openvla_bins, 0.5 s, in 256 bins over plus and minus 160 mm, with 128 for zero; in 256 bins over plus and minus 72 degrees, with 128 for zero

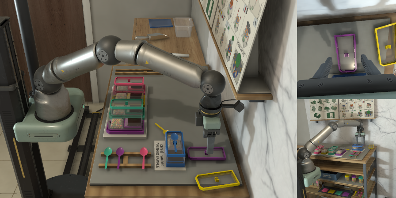R 196 142 1146, 4 84 54, 0 54 -84, 73. Base. Camera 799, 0 -85 -53

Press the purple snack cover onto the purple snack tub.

127 143 138 127 126 131 169 128 128 128
